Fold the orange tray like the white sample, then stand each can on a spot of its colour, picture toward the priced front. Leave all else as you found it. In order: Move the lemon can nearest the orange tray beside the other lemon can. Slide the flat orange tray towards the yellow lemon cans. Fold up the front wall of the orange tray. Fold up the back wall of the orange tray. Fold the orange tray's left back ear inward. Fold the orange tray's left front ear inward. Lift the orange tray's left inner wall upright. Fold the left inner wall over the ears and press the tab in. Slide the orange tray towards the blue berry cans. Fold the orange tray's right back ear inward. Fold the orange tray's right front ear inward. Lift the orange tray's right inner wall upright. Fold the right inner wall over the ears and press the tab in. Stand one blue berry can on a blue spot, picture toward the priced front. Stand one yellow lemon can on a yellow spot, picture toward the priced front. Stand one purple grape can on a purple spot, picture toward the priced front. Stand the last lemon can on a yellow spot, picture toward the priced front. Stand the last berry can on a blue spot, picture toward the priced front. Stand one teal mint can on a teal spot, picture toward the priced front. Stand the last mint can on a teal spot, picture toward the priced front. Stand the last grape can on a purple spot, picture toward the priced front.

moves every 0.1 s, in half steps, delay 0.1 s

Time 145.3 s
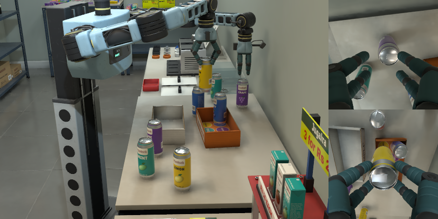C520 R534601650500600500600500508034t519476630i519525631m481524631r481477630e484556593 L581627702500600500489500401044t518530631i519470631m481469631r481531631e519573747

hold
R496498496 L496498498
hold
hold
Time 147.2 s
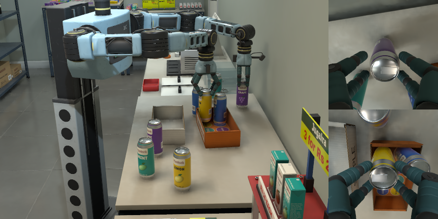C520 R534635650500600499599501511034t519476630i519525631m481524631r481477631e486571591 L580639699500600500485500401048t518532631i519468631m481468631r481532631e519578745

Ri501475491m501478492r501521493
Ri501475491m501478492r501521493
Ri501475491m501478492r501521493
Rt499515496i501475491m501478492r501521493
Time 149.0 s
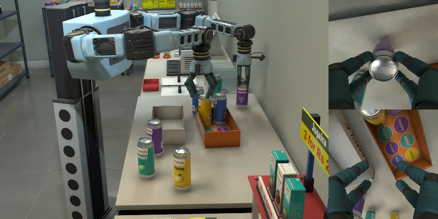C520 R527625619501600500590499456044t519470631i519530631m481530631r481470631e474565564 L580639699500600500485500401033t519525630i519476630m481475630r481526631e519577745

R455502324500602502500 L496396498500516498500t499492497i500515495m500515495r500483494
R455502322500602502500 L494360496500530498500t499490497i500517494m500518494r500480493
R455500322500602500500 L489342483500548500500t499489496i500520493m500520493r500478492
R457500322500604500500 L481340466500560500500t500489497
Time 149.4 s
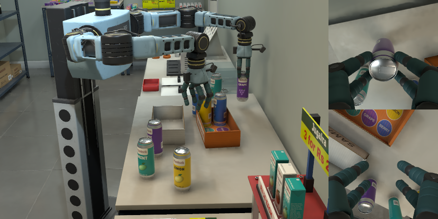C520 R521626592500600500555500416044t519470631i519530631m481530631r481470631e458565549 L581627699500600500479500402033t519524630i519476630m481475630r481525630e519572746

R457502322498604500500 L465362433500568500500
R457504322498602502500e415506465 L450392400500572500500
R457504322498602502500 L436432372500574500500
R455502322500602502500 L430464356500574500500
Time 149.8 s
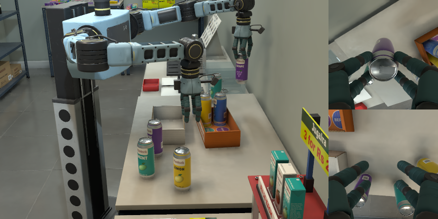C520 R515626566501600500503500400044t519470631i519530631m481530631r481470631e442566540 L577606691501600500448500414032t519524630i519476630m481476630r481525630e520565742

R457500322498602500500 L426484349500574502500
R458500330498598500500 L424492347500572500500
R466500375498572500500 L424496347500572500500
R478500426498544502500 L422498347500572500500
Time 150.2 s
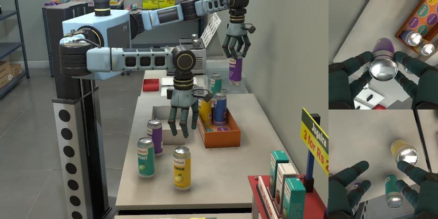C520 R509626538501600501452501412044t519470631i519530631m481530631r481470631e431568537 L566601668500600500419500441032t519524630i519476630m481476630r481525630e524563730

L424498347500572502500
L428498355498570502500
R498500500498502500500 L447498395498552502500
L467498441498530500500
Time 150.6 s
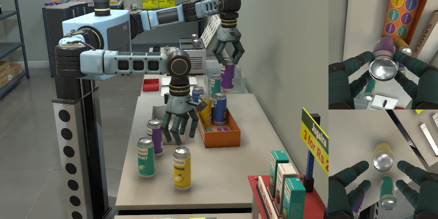C520 R506626529500600500436500423044t519470631i519530631m481530631r481470631e430568537 L555601644500600501403500476032t519524630i519476630m481476630r481525630e525562713

R498498504
L494498498
hold
hold
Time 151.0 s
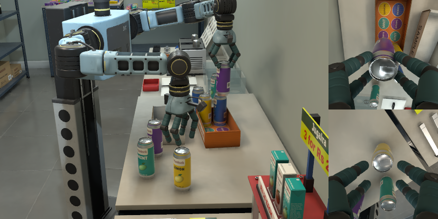C520 R506626529500600500436500423044t519470631i519530631m481530631r481470631e429568537 L551601637500600500401500489032t519524630i519476630m481476630r481525630e524562707

hold
L498498502
L500498504
R500498506
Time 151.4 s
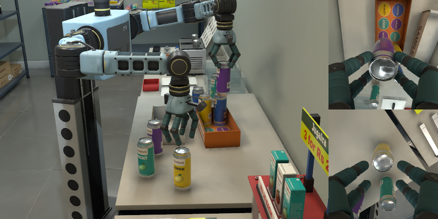C520 R506626529500600500436500423044t519470631i519530631m481530631r481470631e429568537 L551601636500600500401500489032t519524630i519476630m481476630r481525630e524562707

L500498506
hold
L498498504
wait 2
R500512502500474500500t500498500i500502500m500502500r500498500 L498534504
